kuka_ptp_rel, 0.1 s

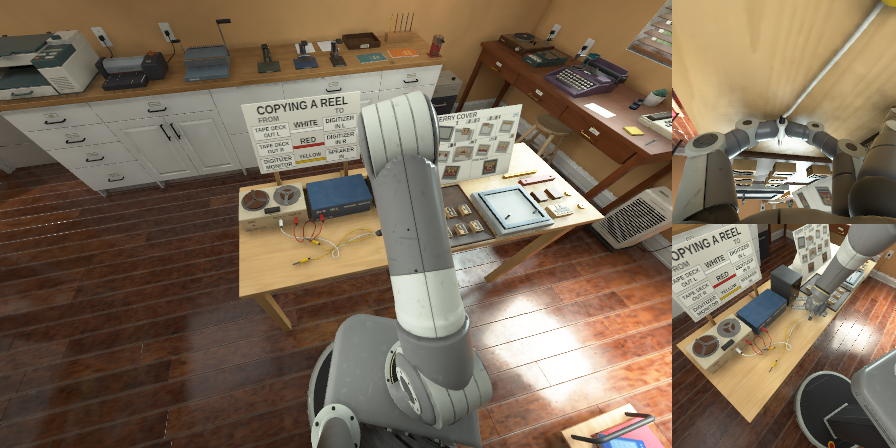R joints -32 42 -26 122 -17 11 -10, 565 -11 5, 24 -28 -93, 82 57 4, 6, tips 0 -19 157, 30 127 155, 0 11 160, -30 126 155. Torso joints 773. Camera 10 169 811, 56 10 -82, 17 -98 0

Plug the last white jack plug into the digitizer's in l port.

GRIP(0.0)
